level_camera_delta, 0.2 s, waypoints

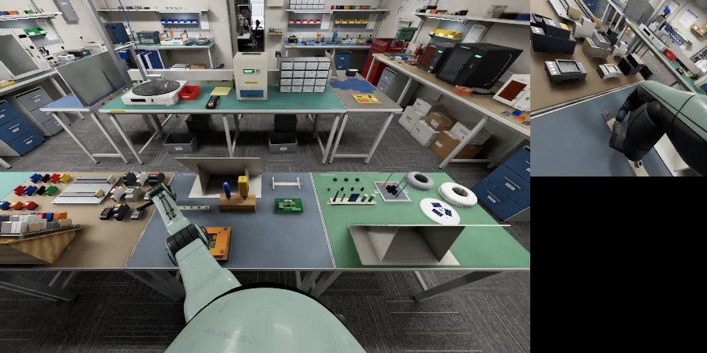R -519 800 570, 0 100 0, -50 0 87, 0, tips 22 41 129, 25 67 131, 8 52 85, -13 48 75. Base. Head 0 45. Camera 811, 0 71 71, 100 0 0

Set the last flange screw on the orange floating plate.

R500498500t500504498i501495498m500500497r500500497 B500500500 E500500
